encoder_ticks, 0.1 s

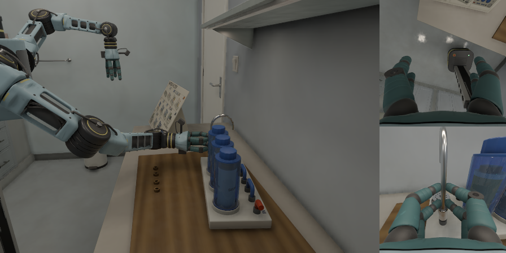R joints 44 15 -67 57 -47 -69 -163, 696 -228 120, 87 -49 -2, -49 -87 2, 2, tips 19 -8 131, 19 11 130, -19 10 131, -19 -9 130. L joints -23 130 27 103 -55 81 -63, 448 320 325, 0 0 -100, 0 -100 0, 112, tips 19 66 131, 19 -66 131, -19 -66 131, -19 66 131. Torso joints 751. Base. Camera 247 -970 470, 42 85 -32, 90 -44 0
2552,2224,1283,2699,1513,1260,195,2,19,-8,131,19,11,130,-19,10,131,-19,-9,130,1790,3526,2350,3222,1425,2964,1337,112,19,66,131,19,-66,131,-19,-66,131,-19,66,131,751,0,0,2048

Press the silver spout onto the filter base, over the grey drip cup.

2550,2210,1274,2659,1501,1276,225,0,19,19,114,19,-30,98,-19,-32,96,-19,30,99,1785,3529,2352,3218,1426,2963,1335,112,19,66,131,19,-66,131,-19,-66,131,-19,66,131,751,0,0,2048
